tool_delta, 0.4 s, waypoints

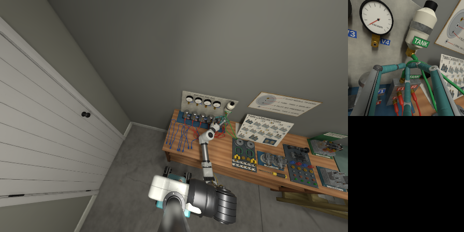R 470 984 569, 64 19 74, 73 15 -67, 2, tips 0 -7 200, 7 6 199, 0 6 198. Base. Camera 1184, 0 86 51, 100 0 0

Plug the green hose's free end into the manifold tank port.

R493506499500500500533t500526489i472481484m523480485 B500500500
